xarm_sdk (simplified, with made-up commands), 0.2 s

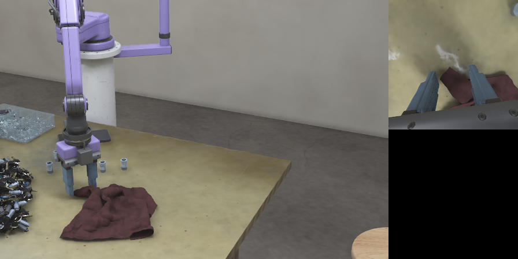R 525 -103 783, 0 0 -100, -34 94 0, 51. Camera 1960 -192 1568, -88 23 -41, 25 97 1
arm.set_servo_cartesian([525.1, -103.4, 782.8, -180.0, -0.3, -160.0])
arm.set_gripper_position(461)

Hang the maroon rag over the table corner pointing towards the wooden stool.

arm.set_servo_cartesian([525.4, -103.4, 780.4, -179.9, -0.2, -160.0])
arm.set_gripper_position(100)
